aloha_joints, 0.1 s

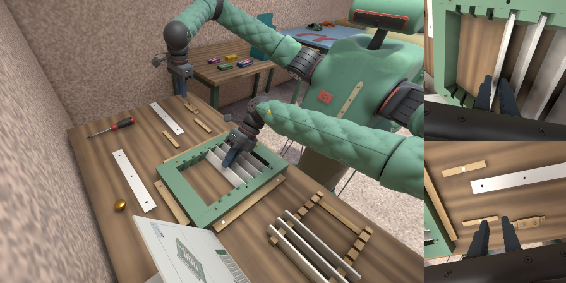R joints 132 57 -123 111 -69 85 -140, 702 -341 157, 0 1 -100, 11 -99 -1, 22. L joints 107 28 -105 123 63 -83 14, 698 -16 39, 57 5 -82, -82 -7 -57, 14. Torso joints 466. Camera 990 320 532, -42 -62 -67, -84 54 3
[1.862, 0.486, -1.833, 2.138, 1.107, -1.441, 0.236, 0.13, 2.303, 0.993, -2.150, 1.933, -1.199, 1.488, -2.438, 0.20, 0.466]

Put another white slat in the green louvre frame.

[1.892, 0.523, -1.799, 2.179, 1.178, -1.470, 0.224, 0.15, 2.303, 0.993, -2.150, 1.933, -1.199, 1.488, -2.437, 0.20, 0.466]
